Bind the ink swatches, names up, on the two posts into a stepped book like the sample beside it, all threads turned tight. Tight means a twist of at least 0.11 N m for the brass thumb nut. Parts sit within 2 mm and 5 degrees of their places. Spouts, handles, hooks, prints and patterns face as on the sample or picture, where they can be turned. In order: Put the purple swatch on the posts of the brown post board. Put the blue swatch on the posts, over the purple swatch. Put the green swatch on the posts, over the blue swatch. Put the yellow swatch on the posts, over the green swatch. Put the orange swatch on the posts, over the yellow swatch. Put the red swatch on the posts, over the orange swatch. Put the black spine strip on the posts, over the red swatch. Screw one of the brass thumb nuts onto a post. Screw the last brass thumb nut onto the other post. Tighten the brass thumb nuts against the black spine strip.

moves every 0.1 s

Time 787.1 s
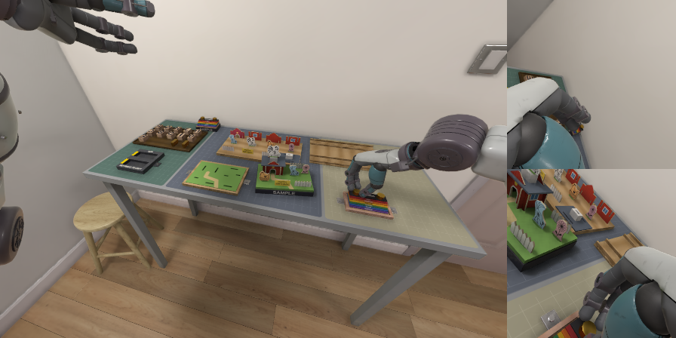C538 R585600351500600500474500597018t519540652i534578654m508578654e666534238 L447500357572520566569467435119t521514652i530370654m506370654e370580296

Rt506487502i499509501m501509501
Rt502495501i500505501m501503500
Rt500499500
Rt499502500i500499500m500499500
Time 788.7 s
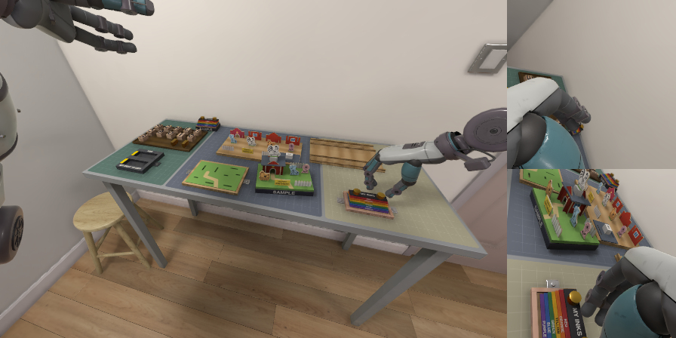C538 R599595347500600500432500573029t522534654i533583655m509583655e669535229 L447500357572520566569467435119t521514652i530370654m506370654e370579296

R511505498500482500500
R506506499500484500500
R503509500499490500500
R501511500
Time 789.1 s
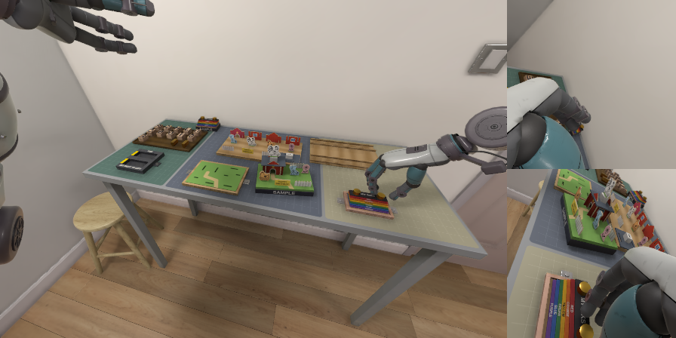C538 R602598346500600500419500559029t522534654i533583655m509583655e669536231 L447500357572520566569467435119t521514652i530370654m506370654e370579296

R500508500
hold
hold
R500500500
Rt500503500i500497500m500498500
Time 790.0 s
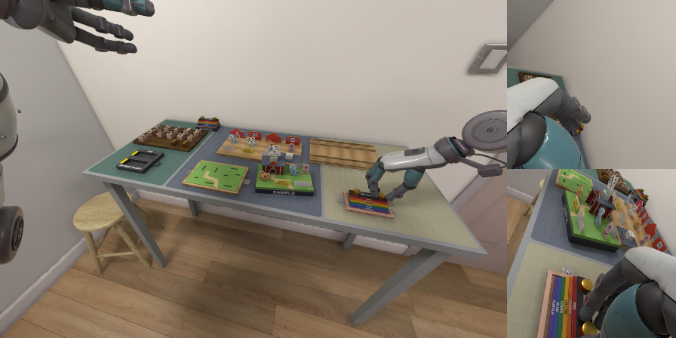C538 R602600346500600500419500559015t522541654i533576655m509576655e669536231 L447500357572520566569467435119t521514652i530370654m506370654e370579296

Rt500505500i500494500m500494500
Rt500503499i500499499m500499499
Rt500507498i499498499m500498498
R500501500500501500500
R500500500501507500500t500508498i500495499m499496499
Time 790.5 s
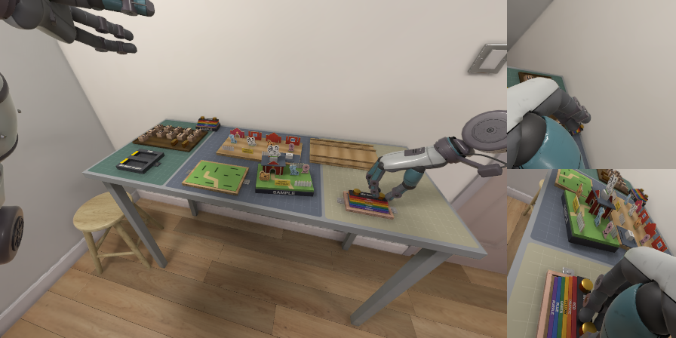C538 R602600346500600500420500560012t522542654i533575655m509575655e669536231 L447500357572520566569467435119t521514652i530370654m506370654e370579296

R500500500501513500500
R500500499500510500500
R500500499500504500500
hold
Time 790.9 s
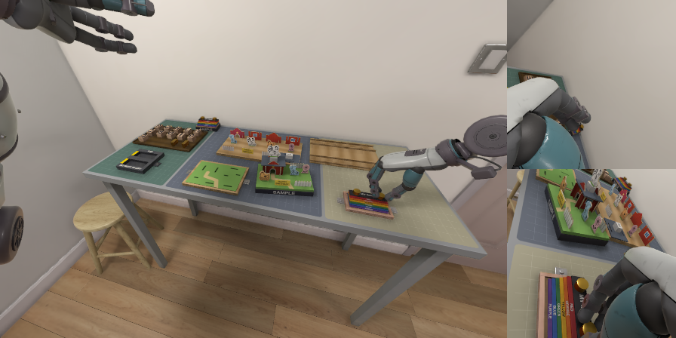C538 R602600346500600500428500570011t520542654i534573655m509574655e669536228 L447500357572520566569467435119t521514652i530370654m506370654e370579296

R500500501
Rt503506498i499497499m500496498
R500500500i499498499
R500500500500504500500t503509498i499496499m500495498
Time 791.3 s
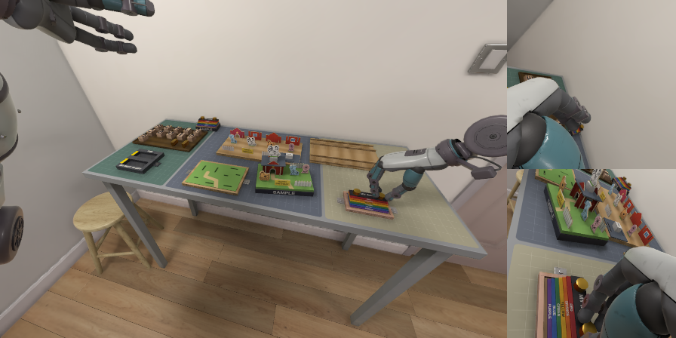C538 R602600346500600500428500570011t521542653i534573655m509574655e669536228 L447500357572520566569467435119t521514652i530370654m506370654e370579296

R500501500500515500500t503516496i498493498m500493497
R500502500500522500500t504523492i498489496m499489495e502496491
R500501499500515500500t505525491i498488496m499488495
Rt506526490m499487494
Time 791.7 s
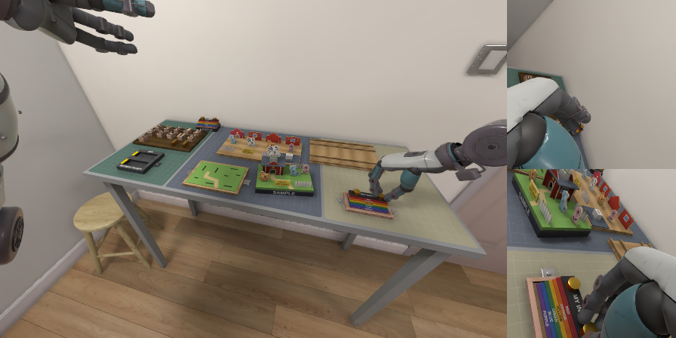C538 R602600346500600500445500584009t519544653i534571654m508574655e670535226 L447500357572520566569467435119t521514652i530370654m506370654e370580296

Rt507523491i497490496
Rt507526490i497488495m499486493
R500502501500504499500t508529488i497486494m499484492
R500502500500515499500
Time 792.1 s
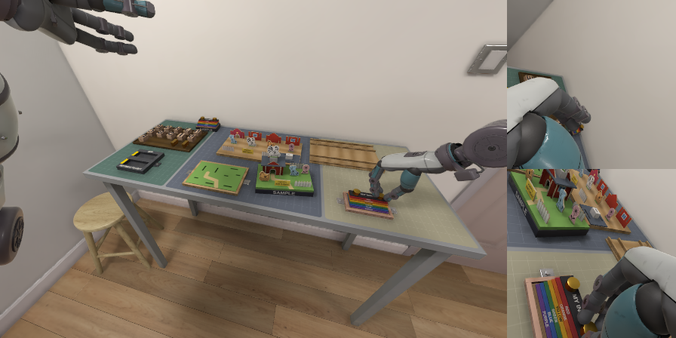C538 R602600346500600500448500585008t519544653i534571654m508574654e670535226 L447500357572520566569467435119t521514652i530370654m506370654e370580296

R500502500500521500500m500485493
R500501500501515500500m500484493
hold
R500502501t512528489m499483492
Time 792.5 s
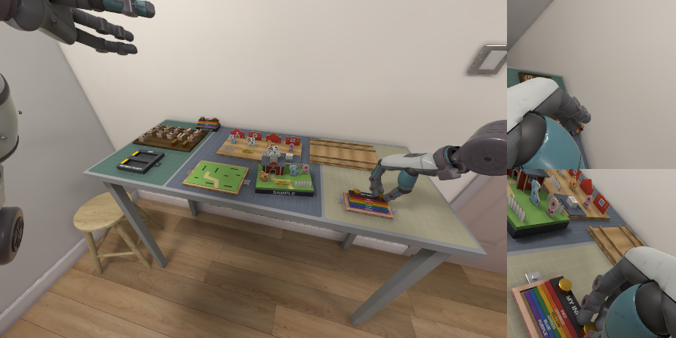C538 R601600346500600501466499594007t517545652i535570654m509575655e670535224 L447500357572520566569467435119t521514652i530370654m506370654e370580296

hold
R500502501499504500500
R500502500499517500500
R500502500500524500500t513529488i496488495e499497504
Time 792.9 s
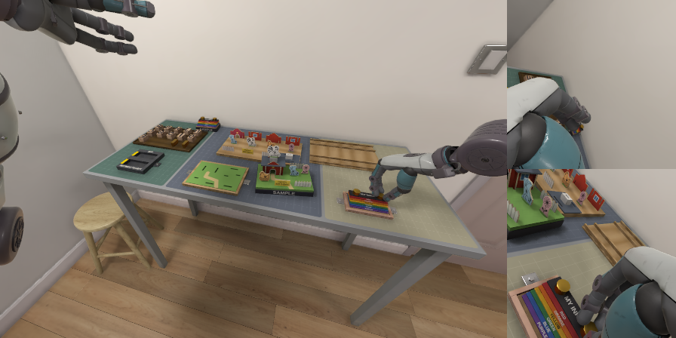C538 R601600346500600500476500597007t516545652i535569653m509575655e670535225 L447500357572520566569467435119t521514652i530370654m506370654e370580296

R500502500501516500500
Rt516529489m498481491
R501502501
Rt518529489
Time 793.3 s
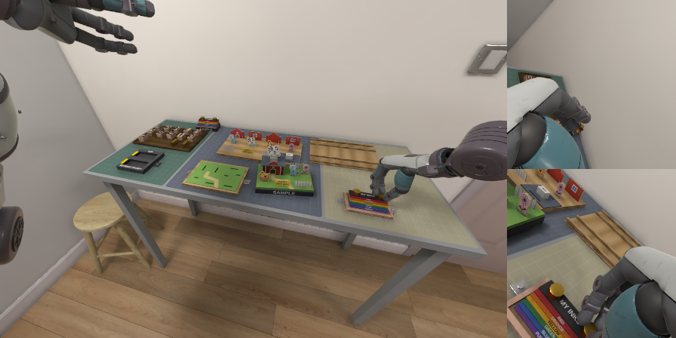C538 R601600346499600501489499599006t515545652i534569653m509575655e670534225 L447500357572520566569467435119t521514652i530370654m506370654e370580296

Rt512519494i497493498m499488495
Rt503505499i499498499m500497499
Rt500499500i500501500m500501500
hold
Rt502500500i500501500m500501500
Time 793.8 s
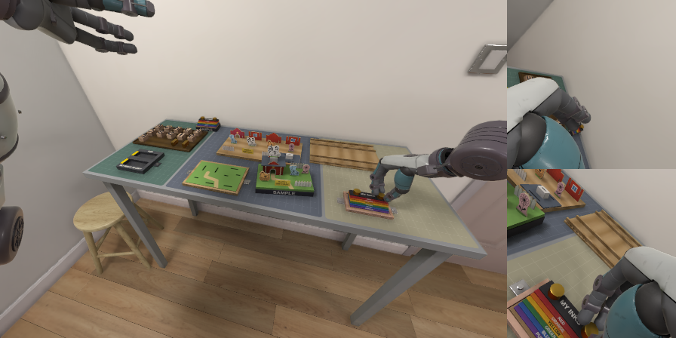C538 R601600346499600501489499599010t513543652i534570654m509577655e670534225 L447500357572520566569467435119t521514652i530370654m506370654e370580296

Rt502500500i500501500
Rt502497500i500504500m500503500
Rt505491500i500510500m500507499
Rt507490501i500513501m500508499
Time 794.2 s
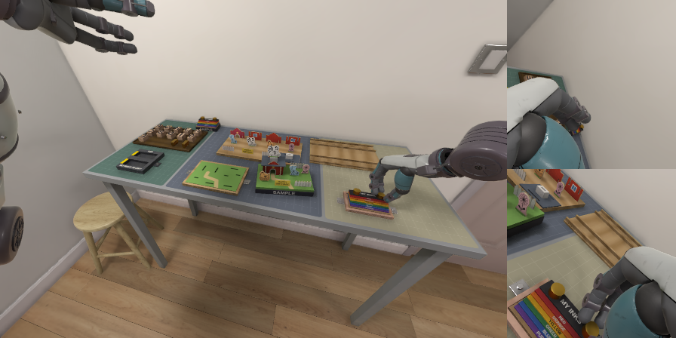C538 R601600346500600501489499599017t516540652i535574653m509580655e670534225 L447500357572520566569467435119t521514652i530370654m506370654e370580296

Rt505494501i499511501m500505499
Ri499505501m500499500
Ri499500500
Rt501500500i500498500
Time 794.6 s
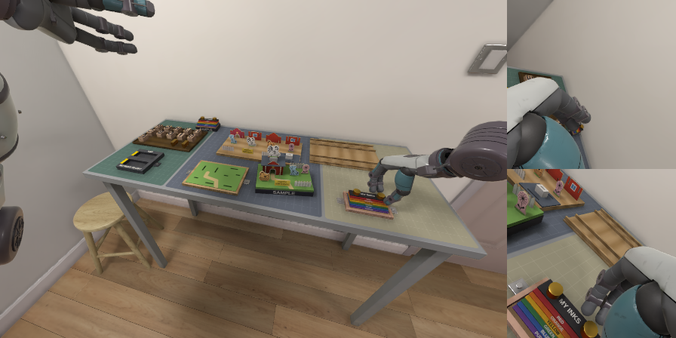C538 R601600346500600501490499599030t520534653i534584654m509583655e670534225 L447500357572520566569467435119t521514652i530370654m506370654e370580296

hold
hold
R500490500t500497500i500503500m500503500
R500479500t500493500i500506500m500506500
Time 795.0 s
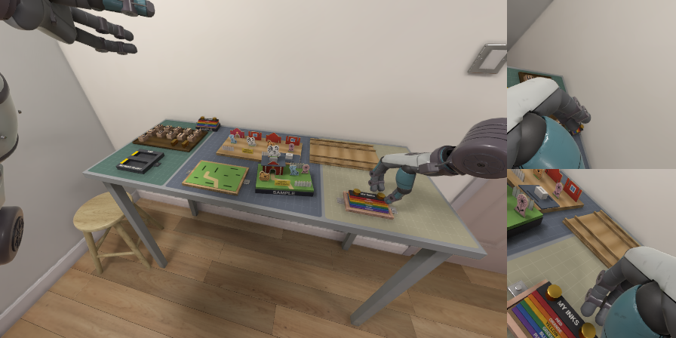C538 R601597346499600501490499599032t521532653i534584654m509584655e670534225 L447500357572520566569467435119t521514652i530370654m506370654e370580296

R501473500499500499500t500490500i500509500m500509500
R503473500t500489500i500510500m500511500
R508468501t500490500i500510500m500510500
R514464502e500490494
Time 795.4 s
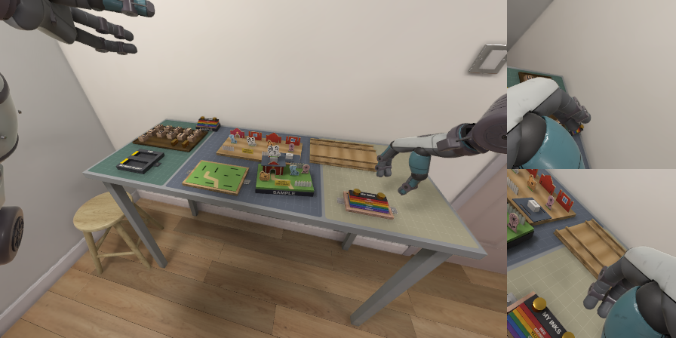C538 R604584346500600500490500599057t521519653i534596654m509597655e670532224 L447500357572520566569467435119t521514652i530370654m506370654e370579296

R516465502e501490493
R515471502
R512479502
R510486502
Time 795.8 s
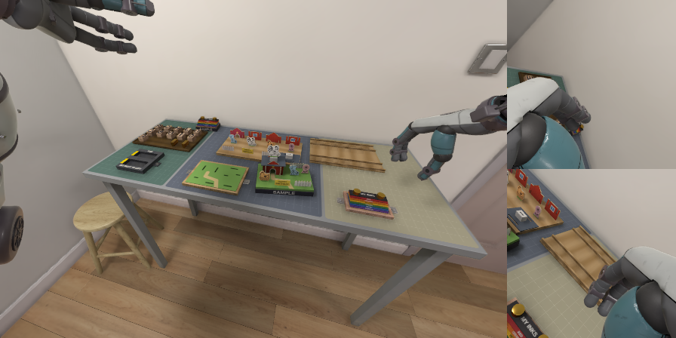C538 R610572347500600500490500599060t521518653i534598654m509598655e670528222 L447500357572520566569467435119t521514652i530370654m506370654e370579296

R506493501
hold
hold
hold
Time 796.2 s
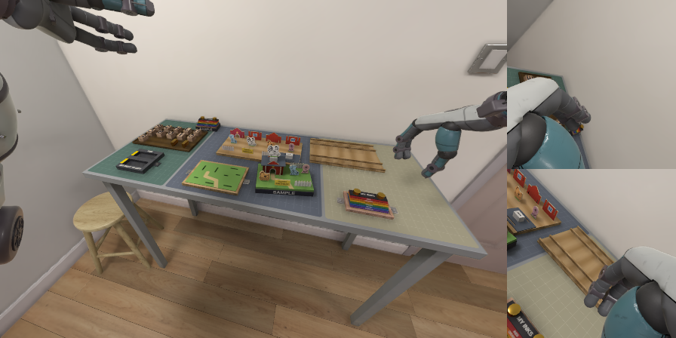C538 R611571347500600500490500599060t521518653i534598654m509598655e670528222 L447500357572520566569467435119t521514652i530370654m506370654e370579296

hold
hold
hold
hold
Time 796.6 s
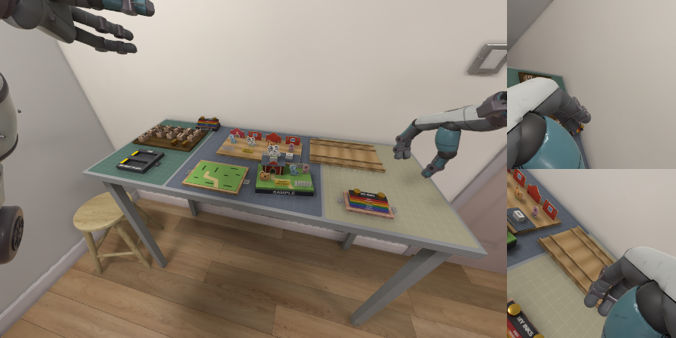C538 R611571347500600500490500599060t521518653i534598654m509598655e670528222 L447500357572520566569467435119t521514652i530370654m506370654e370579296

done
